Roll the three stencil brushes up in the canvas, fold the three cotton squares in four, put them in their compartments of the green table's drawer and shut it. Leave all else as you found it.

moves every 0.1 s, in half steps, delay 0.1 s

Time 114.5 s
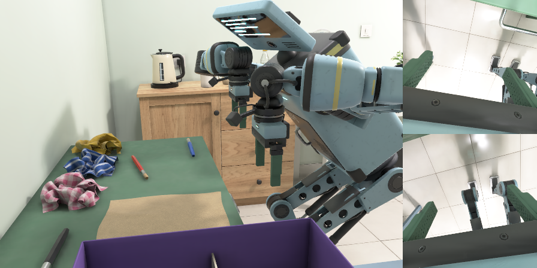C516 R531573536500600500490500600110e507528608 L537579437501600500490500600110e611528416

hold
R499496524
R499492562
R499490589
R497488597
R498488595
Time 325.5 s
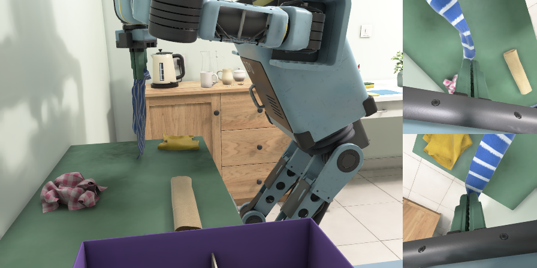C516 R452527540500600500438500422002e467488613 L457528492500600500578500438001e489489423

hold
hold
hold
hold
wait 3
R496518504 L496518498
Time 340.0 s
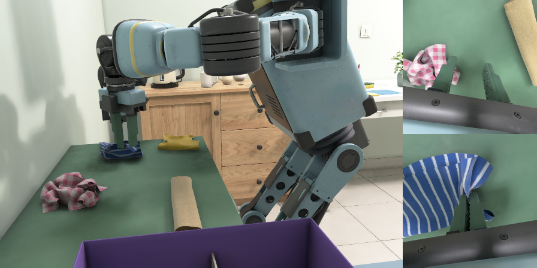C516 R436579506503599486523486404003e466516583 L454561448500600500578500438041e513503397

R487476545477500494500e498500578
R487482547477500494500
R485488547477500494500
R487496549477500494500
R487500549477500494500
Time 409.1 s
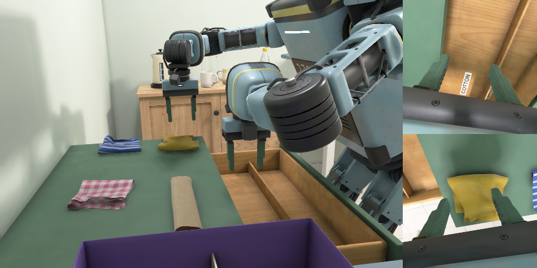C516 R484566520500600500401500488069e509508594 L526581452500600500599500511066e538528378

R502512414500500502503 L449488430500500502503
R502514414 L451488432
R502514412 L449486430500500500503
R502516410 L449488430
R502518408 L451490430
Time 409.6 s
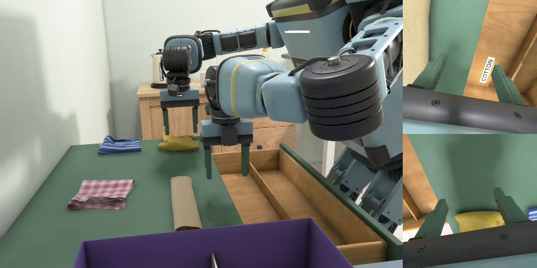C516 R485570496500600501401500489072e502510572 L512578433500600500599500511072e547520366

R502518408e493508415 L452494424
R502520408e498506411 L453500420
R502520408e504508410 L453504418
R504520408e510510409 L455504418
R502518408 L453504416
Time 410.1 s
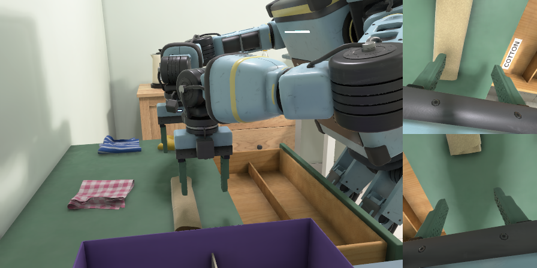C516 R485575471500600501401500489072e500513548 L499578412500600500599499511072e554516360

R501518416 L456504423
R502510448 L475504453
R502504482 L492500485
hold
R500500502
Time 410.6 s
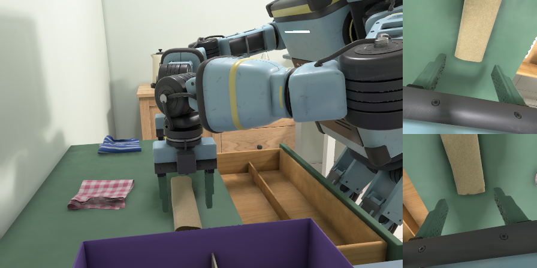C516 R486578456500600501401500489072e504515530 L492578399500600500599500511072e557515358

hold
L500502500
R500498500
R500498498 L502502502
R500498498
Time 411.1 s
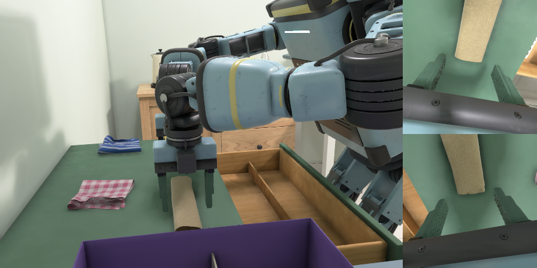C516 R486578456500600500401500489072e504515530 L492578400500600500599500511072e557515358

L500502500
hold
L500500500
R500520498500500500496 L500520502500500500496e498500502
R499554492 L500556504
R499564490500500500495 L498566504
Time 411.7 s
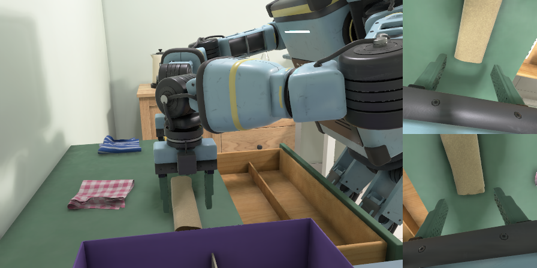C516 R486581456500600500401500488068e505518528 L492582400500600500599500511068e556516359

R499542494 L500542500
R500520498 L500518500
R502514502 L500512500
R500510502 L500510502
L500506500
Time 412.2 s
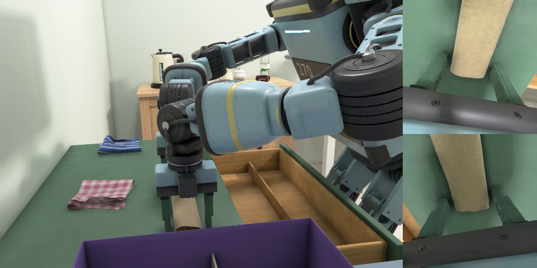C516 R486590455500600500401500488067e507522527 L492591400500600500599500511068e556519360

hold
hold
R500500500500500500495 L500500500500500500495
hold
R500500500500500500495 L500500500500500500495
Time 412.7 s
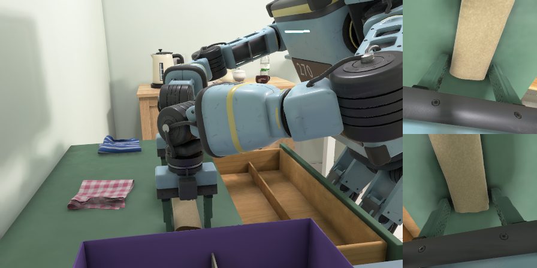C516 R486591455500600500401500488062e507522527 L492591400500600500599500511063e556519360

R500500500500500500496 L500500500500500500495
hold
hold
R500500500500500500495 L500500500500500500495
hold
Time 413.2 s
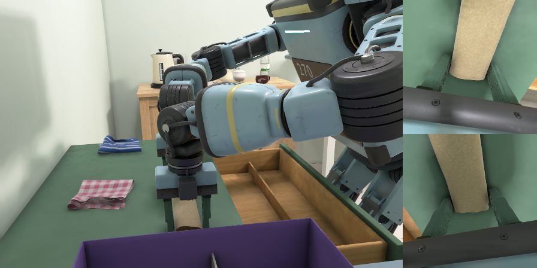C516 R486591455500600500401500488053e507522527 L492591400500600500599500511053e556519360

R500500500500500500497 L500500500500500500497
hold
hold
hold
R500500500500500500495 L500500500500500500495
hold
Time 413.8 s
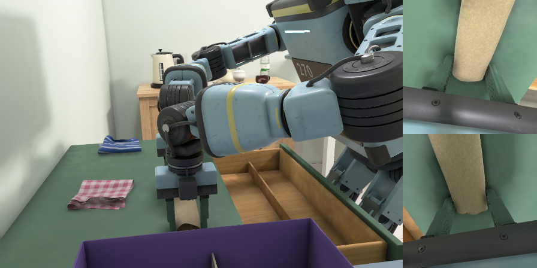C516 R486591455500600500401500488045e507522527 L492591400500600500599500511045e556519360

R500500500500500500497 L500500500500500500497
hold
hold
hold
R500500500500500500495 L500500500500500500495
hold
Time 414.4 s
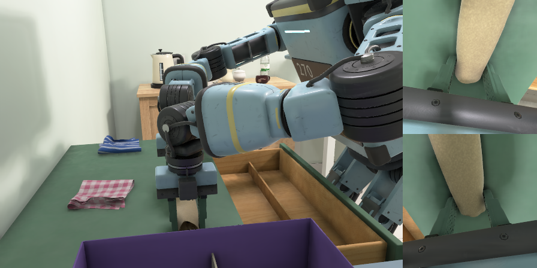C516 R486591455500600500401500488037e507522527 L492591400500600500599500511037e556519360

R500500500500500500497 L500500500500500500497
hold
hold
hold
R500500500500500500495 L500500500500500500495
hold
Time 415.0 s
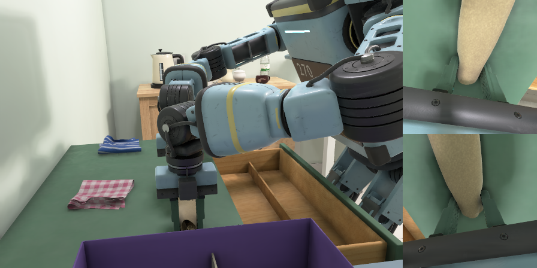C516 R486591455500600500401500488034e507522527 L492591400500600500599500511034e556519360

R500500500500500500497 L500500500500500500497
hold
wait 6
L500498500
hold
hold
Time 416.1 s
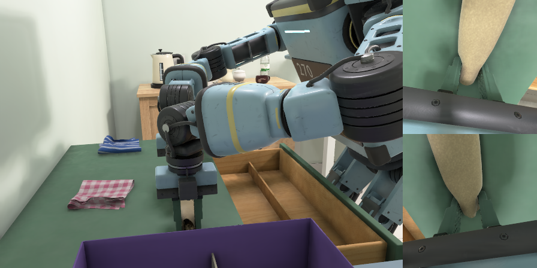C516 R486591455500600500401500488026e507522527 L492591400500600500599500511026e556519360

hold
R500500500500500500495 L500500500500500500495
hold
L500500500500500500495
L500500500500500500497
hold
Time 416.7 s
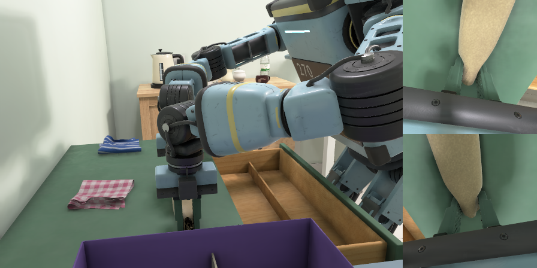C516 R486591455500600500401500488023e507522527 L492591400500600500599500511018e556519360

R500500500500500500497
hold
hold
R500500500500500500495 L500500500500500500495
hold
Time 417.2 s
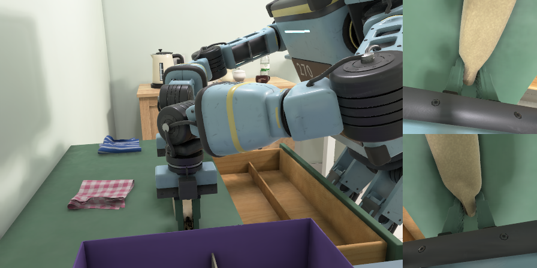C516 R486591455500600500401500488013e507522527 L492591400500600500599500511013e556519360

R500500500500500500497 L500500500500500500497
hold
hold
hold
R500500500500500500497 L500500500500500500497
hold
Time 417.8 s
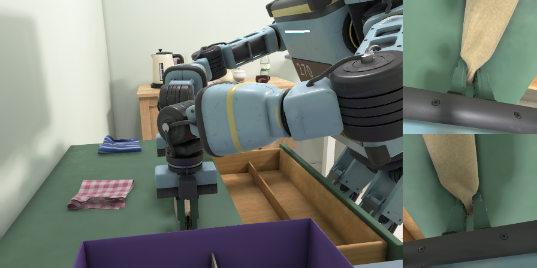C516 R486591455500600500401500488007e507522527 L492591400500600500599500511007e556519360

R500500500500500500497 L500500500500500500497
hold
hold
hold
hold
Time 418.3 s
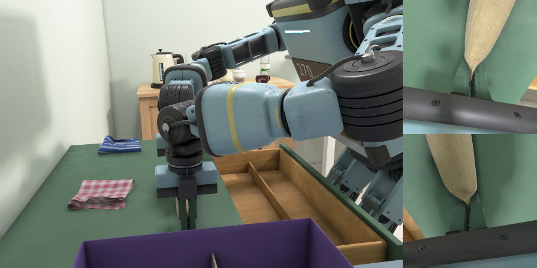C516 R486590455500600500401500488004e507522527 L492591400500600500599500511005e556519360

R500500500500500500505 L500500500500500500505
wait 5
R500492500 L500490500
R500480500 L500480500
R504470500 L504470500
R508468501 L508468501
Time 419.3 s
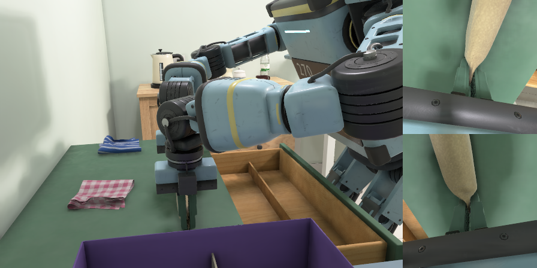C516 R486588455500600500401500488004e507521527 L492588400500600500599500511005e556518359

R506478499e494484503 L506478501
hold
hold
R500500500 L498500500
hold
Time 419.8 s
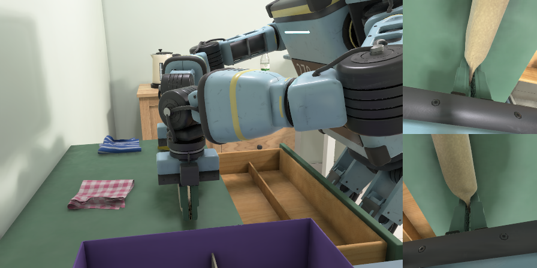C516 R487584455500600500401500488004e505518528 L493584400500600500599500511005e557517358

hold
R511494523500500496500 L511494525500500498500
R523488549501500494500 L523486549501500494500
R528484559501500494500 L528482559501500494500e481494510
R530484560501500492500 L530482560501500492500
R532490558501500490500 L532490560501500492500
